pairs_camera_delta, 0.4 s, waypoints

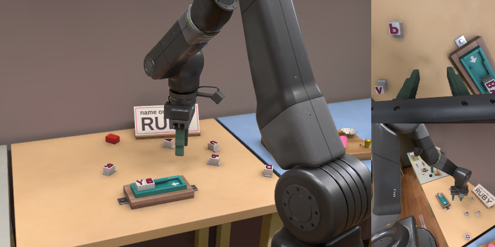R -10 57 1129, -3 92 40, -16 39 -91, 49. Base. Camera 587, 3 -92 -40

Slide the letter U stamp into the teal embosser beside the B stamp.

position x=+79 y=-29 z=+120 rotation rx=-0.6 ry=+24.7 rz=+10.7 | base forward=+0 left=+0 turn_left=+0.0
